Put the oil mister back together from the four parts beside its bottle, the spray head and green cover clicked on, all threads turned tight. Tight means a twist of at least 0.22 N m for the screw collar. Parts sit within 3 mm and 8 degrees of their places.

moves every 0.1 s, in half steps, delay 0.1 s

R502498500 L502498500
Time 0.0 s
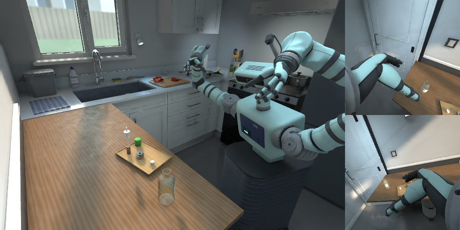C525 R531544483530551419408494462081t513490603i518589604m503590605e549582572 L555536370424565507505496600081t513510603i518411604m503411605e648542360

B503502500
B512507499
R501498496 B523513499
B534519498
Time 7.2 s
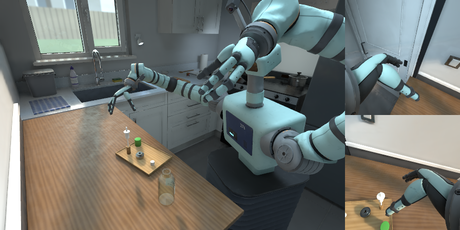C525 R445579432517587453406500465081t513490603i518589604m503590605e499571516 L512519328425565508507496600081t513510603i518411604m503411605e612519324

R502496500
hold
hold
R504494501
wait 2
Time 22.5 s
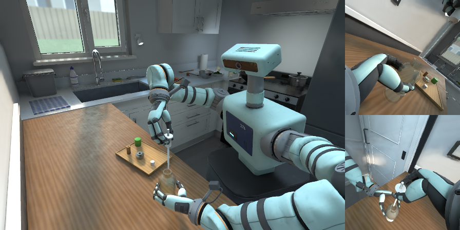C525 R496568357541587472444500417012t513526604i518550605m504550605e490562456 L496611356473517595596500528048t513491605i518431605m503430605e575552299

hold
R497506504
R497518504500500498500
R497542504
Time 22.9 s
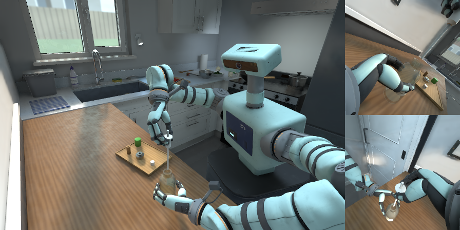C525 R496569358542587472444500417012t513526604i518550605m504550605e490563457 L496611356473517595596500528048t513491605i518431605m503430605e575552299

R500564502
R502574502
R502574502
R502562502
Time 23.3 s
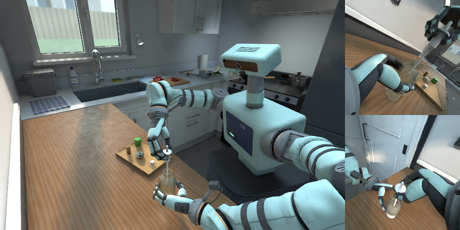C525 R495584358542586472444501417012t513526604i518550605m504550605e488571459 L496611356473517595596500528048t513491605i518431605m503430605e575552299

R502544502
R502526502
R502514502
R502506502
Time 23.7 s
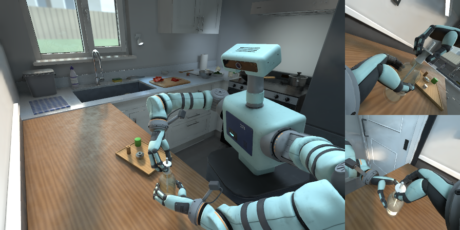C525 R495593358542586472444501417012t513526604i518550605m504550605e487578460 L496611356473517595596500528048t513491605i518431605m503430605e575552299

hold
hold
R502498502t501504499i500497499m500499500
R502500502t500499500i500499500m500499500
Ri500501500m500501500e501512496
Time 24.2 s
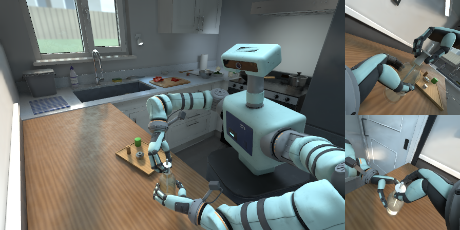C525 R495594358542586472444501417012t513526604i518550605m504550605e487579460 L496611356473517595596500528048t513491605i518431605m503430605e575552299

R502502502
R500504502t500500499i500501500m500502500
Rt500501500m500501501
R500504502t500494500i500507500m500508501
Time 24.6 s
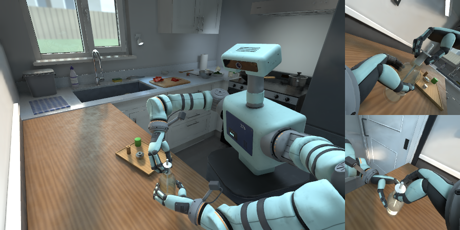C525 R495594358542586472444501417014t513524604i518552605m504550604e487580460 L496611356473517595596500528048t513491605i518431605m503430605e575552299

Rt500496500i500505500
R501506504t500491500i500509500m499515502
Rt500493500i500508500m499518502
Rm498519503
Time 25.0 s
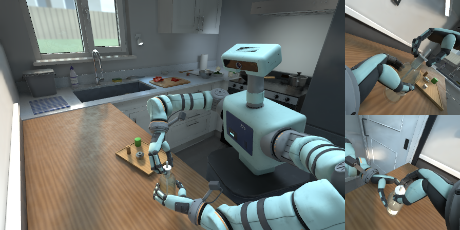C525 R496595358542586473444501417027t513518604i518559606m504557604e487581460 L496611356473517595596500528048t513491605i518431605m503430605e575552299

R500498500t500498500m499505501
Rm500497500
Rm501494500
hold
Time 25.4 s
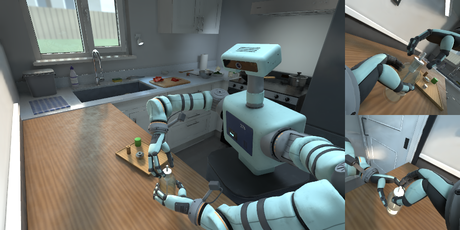C525 R495595358542586473444501417038t512515604i518564606m503567605e487581460 L496611356473517595596500528048t513491605i518431605m504430605e575552299

Rt500497501i500504501m500499500
Rt500490501i501512501m500507501 Lt500465490m501513498
Rt500481500i501518500m501517501
Rt500479498i502521498m502522500
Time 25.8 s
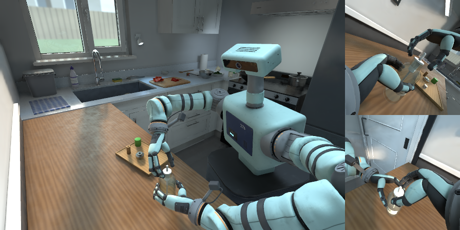C525 R495595358542586473444501417047t512509605i518571607m503568606e487581460 L496611356473517595596500528048t513491605i518431605m504430605e575552299

Rt500483498m502519499
hold
hold
hold
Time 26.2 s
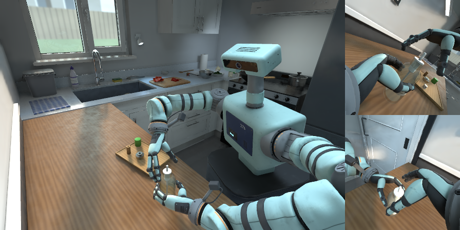C525 R495595358542586473444501417081t512490603i520589604m505589606e487581460 L496611356472517595596500528048t513491604i518431605m504430605e575552299

R502486502
R501470504t500501500m500499500
R496452511499498506500
R489440524497492514500t500503501i500497501m500497500
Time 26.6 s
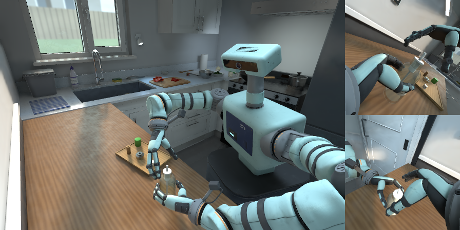C525 R495591358542587472445500417081t512490603i520589604m505589605e487579460 L496611356472517595596500528048t513491604i518431605m504430605e575552299

R479456547493482525500
R469482567489476537500t500504501
R465500575488474542500t500504501m499500500
R468508573487474544500t500508502i500498501m500498500
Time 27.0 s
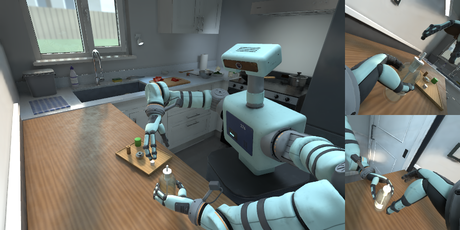C525 R489584369525592471458484411081t512493604i520586605m505587605e486577468 L496611356473517595596500528048t513491604i518431605m504430605e575552299

R468514569487476544500t500503500i500496500m500496500
R471522568489478545500t500504500i500496500
R471530568492480543500t500501499i500498499m500495500
R469536567497478538500t500502500i500499499m500495500
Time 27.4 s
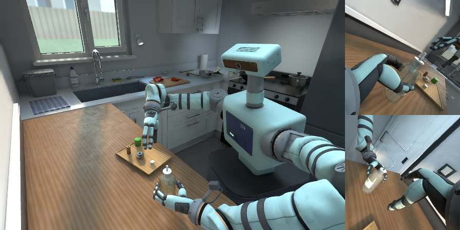C525 R481589384498593464484465408070t512499605i520580607m505583605e487587484 L496611356473517595596500528048t513491604i518431605m504430605e575552299

R467542565507478526500t500503500i500497498m500495500
R465548565520478514500t500504500i500497498m500495500
R463552564532478502500i500509498m500495500
R462554560538478493500t500503500m500495500
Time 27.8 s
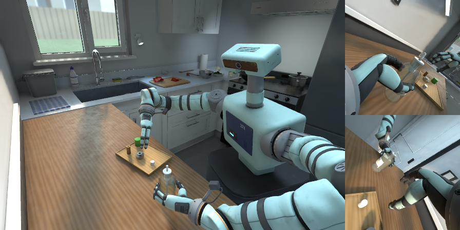C525 R472599399488595471506472404062t512502605i519575606m505577605e491595497 L496611356473517595596500528048t513491604i518431605m504430605e575552299

R467552555537480489500t500503500m500496500
R470544549533484488500t500501500i500497500m500499500
R479530535524490490500t500504500i500493501m500499500
R490518520513496494500t500501500i500498500
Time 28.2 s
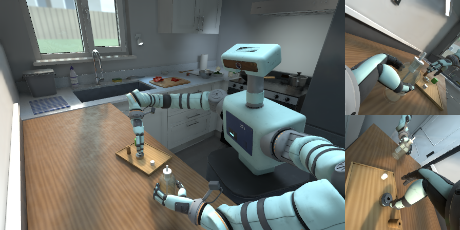C525 R465611411498600495518495402061t513505605i519583606m505573605e490591497 L496611356473517595596500528048t513491604i518431605m504430605e575552299

R496506509507498497500i501497499
R499500504i501498498
hold
Rt500499500i500500499m500499500
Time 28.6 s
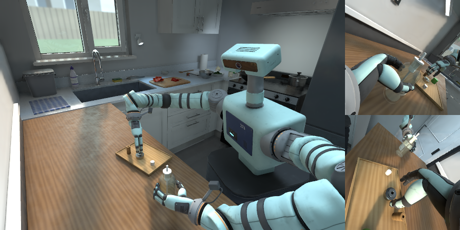C525 R464613413500600500520500402056t513506605i520576606m505573605e490590496 L496611356473517595596500528048t513491604i518431605m504430605e575552299

Rt500505500i500505500m500497500
Rt500500499i500499500m501500500
Ri500499500m500499500
R502498498t500503500i500495500m500498500
Rt500499500i500499500m500501500 Lt501466491m499513498
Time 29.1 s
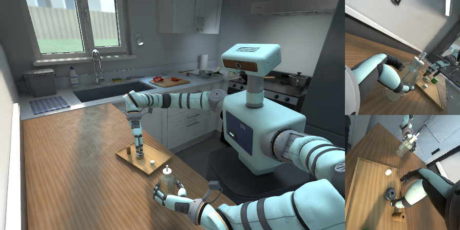C525 R464613413500600500520500402055t513507604i520576606m505572605e490590496 L496611356473517595596500528048t513491604i518431605m504430605e575552299

Ri500497500
hold
hold
R502512500
R502526500t500502500m500498500
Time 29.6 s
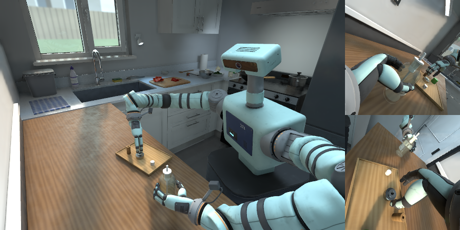C525 R464613412500600500520500402054t512507604i520573606m506573605e490590496 L496611356473517595596500528048t513491604i518431605m503430606e575552299

R502536500t500504500
R502540500t501510500i500497500m500495499
R502532500t500501500m500498500
R502518500t500501500i500501500m500499500
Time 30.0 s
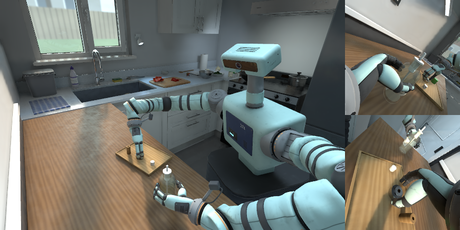C525 R464621412500600500520500402046t513512604i520572606m505569605e491595496 L496611356473517595596500528048t513491604i518431605m503430606e575552299

R500508502t500496500i500499499
Rt500498500
R502496500i500498500
Rt500503500i500498500m500497500
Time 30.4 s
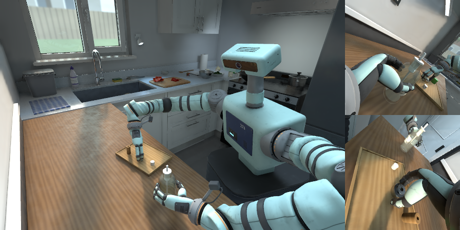C525 R464624412500600500520500402047t513510604i520570605m506569605e491597496 L496611356473517595596500528048t513491604i518431605m503430606e575552299

Rt500505500i500495500m500495500
Ri500495500m500495500
Rt500504500i500495500m500495500
Rt500504500i500495500m500495500
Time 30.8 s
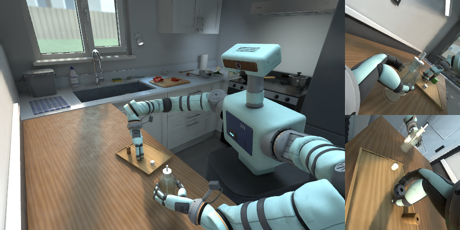C525 R464623412500600500520500402039t513514604i520566605m505565605e491597496 L496611356473517595596500528048t513491604i518431605m503430606e575552299

Rt500504500i500495500m500495500
Rt500504500i500495500m500495500
Rt500499500i500495500m500500499
Rt500504499i500499500m500498499
Rt501515497i499495499m500494498
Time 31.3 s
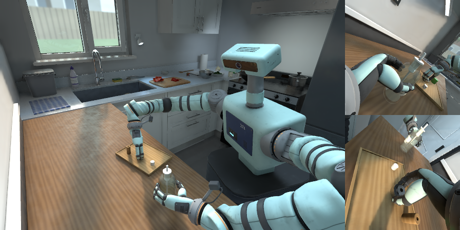C525 R464623412500600500520500402033t513515605i520560605m505560605e491597496 L496611356473517595596500528048t513491604i518431605m503430606e575552299

Rt502523494i499492498m500490497
Rt501517496i499493498m500492498
Rt501517496i499491498m499491497
hold
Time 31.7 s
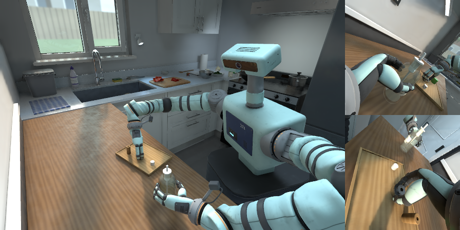C525 R464623412500600500520500402030t513518604i520560605m506560605e491597496 L496611356473517595596500528048t513491604i518431605m503430606e575552299

hold
R502486500
R502470500
R502448500
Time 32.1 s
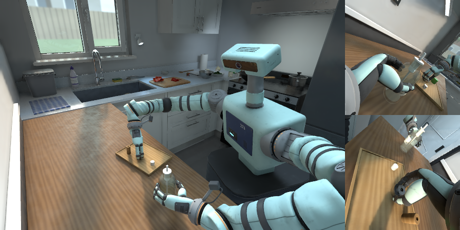C525 R464622412500600500520500402030t513518604i520560605m505560605e491596496 L496611356473517595596500528048t513491604i518431605m503430606e575552299

R505430497502498500500
R515422476500490500500
R525424456500482500500
R534432439500476500500
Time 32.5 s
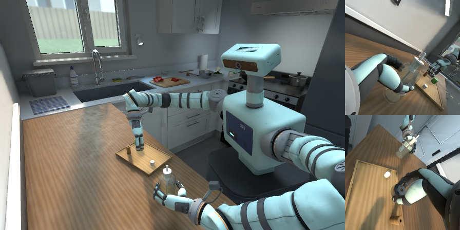C525 R466609410500600500523500403030t513518604i520560605m505560605e489588493 L496611356472517595596500528048t513491604i518431605m503430606e575552299

R542440429500470500500
R545444423500468500500
R548448422498468500500t501518496m501490498
R548454422498468500500t501520495i498490498m501489497
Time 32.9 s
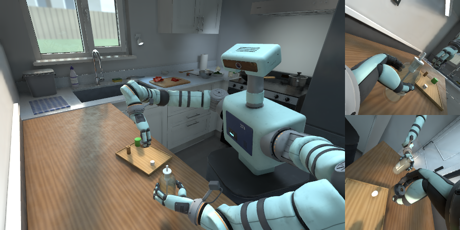C525 R474595394500600501543501410030t513518604i520560605m505560605e486579476 L496611356473517595596500528048t513491604i518431605m503430606e575552299

R548460420500466502500t501523493i498488497m500488496
R551468416500464502500t501524493
R551480416498466500500
R548492418498466500500
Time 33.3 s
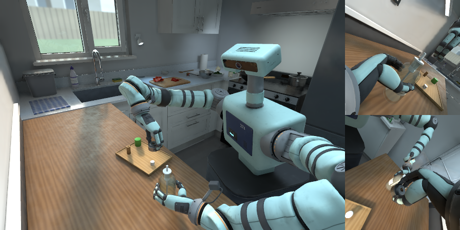C525 R485587376500600501566501425029t513518604i520560605m505559605e489571455 L496611356473517595596500528048t513491604i518431605m503430606e575552299

R545500423498468502500
R535502444498476502500
R522502468500486500500
R510500488500494500500
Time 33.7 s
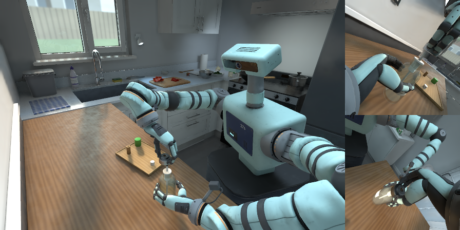C525 R495587359500600500581500442029t512518604i520560605m505559605e498567434 L496611356473517595596500528048t513491604i518431605m503430606e575552299

hold
hold
hold
hold
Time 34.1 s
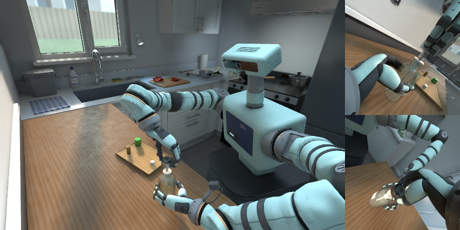C525 R496587357500600500583500444029t512518604i520560605m505559605e500567431 L496611356473517595596500528048t513491604i518431605m503430606e575552299

hold
R501496504
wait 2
R501498504
hold
R501500504 Lm500514497
